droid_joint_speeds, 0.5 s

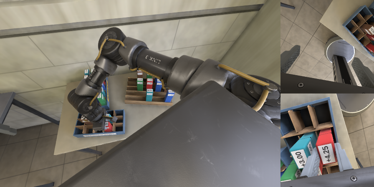R joints 86 -10 -122 97 -59 -7 -43, 386 24 972, 0 0 -100, -86 51 0, 31. L joints 127 48 -122 126 -73 18 164, 431 330 1237, 0 0 -100, 0 -100 0, 110. Torso joints 936. Base. Head -35 57. Camera 108 -40 1618, 44 -31 -84, -57 -82 0

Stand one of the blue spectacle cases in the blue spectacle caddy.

[-0.01, 0.00, 0.00, -0.02, -0.01, 0.01, -0.01, 0.58, 0.00, 0.00, 0.00, 0.00, 0.00, 0.00, 0.00, 0.00, 0.002, 0.000, 0.000, 0.000, 0.00, 0.00]
